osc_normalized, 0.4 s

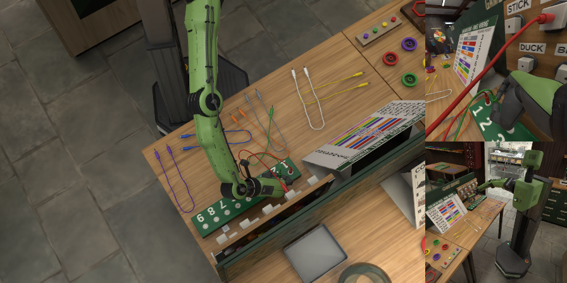R 242 -662 890, 37 54 -76, 86 -51 6, 1, tips 18 35 107, 19 57 108, 7 45 63, -11 43 56. Base. Camera 41 -1139 2512, -1 36 -93, 99 -13 -6

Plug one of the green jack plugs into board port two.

[0.019, 0.010, -0.029, 0.037, 0.028, -0.060, 1.00, 0.000, 0.000, 0.000, 0.000, 0.000, 0.000, 0.000, 0.000, 0.000, 0.000, 0.000, 0.000, 0.000, 0.000, 0.000]
